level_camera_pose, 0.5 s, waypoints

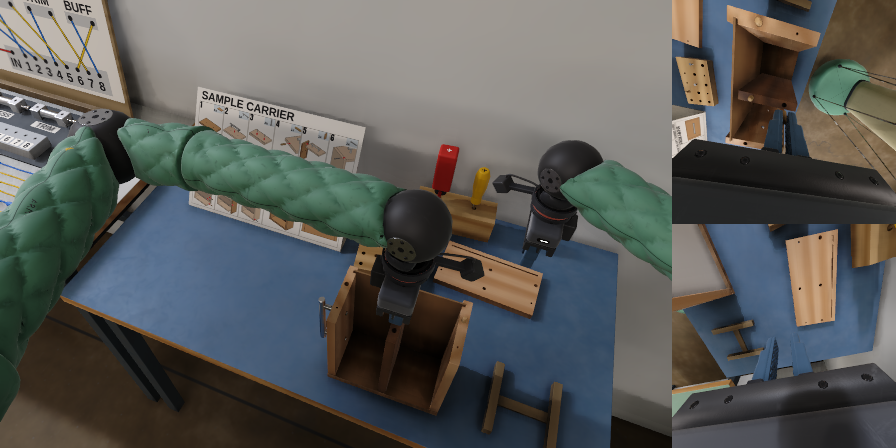R 346 700 521, 1 100 0, 38 0 92, 18. L 95 653 374, 0 100 0, -34 0 -94, 6. Base. Camera 931, 0 76 65, 100 0 0
R587675380501600500538500592018 L524663344500600500466500406006 B500500500

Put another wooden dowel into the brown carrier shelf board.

R586675380 L524667343500600500465500406000
